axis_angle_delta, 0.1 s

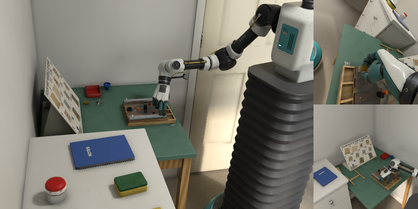R 427 -354 63, -1 0 -100, 64 77 -1, 17, tips 14 31 124, 24 64 125, 6 64 124, -10 41 63, -21 39 57. Base. Camera 1251 977 978, -44 -75 -49, -88 48 6

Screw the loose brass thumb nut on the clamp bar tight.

position: 0.1 0.1 0.1; rotation: 0.00 -0.02 -1.00 25.5; gripper: 0.3; thumb: 0.5 2.3 -0.9; index: -0.2 -1.4 -0.5; middle: 0.0 -1.2 -0.5; ring: 0.0 0.0 -0.2; little: 0.1 0.0 -0.2
base: 0.0 0.0 0.0
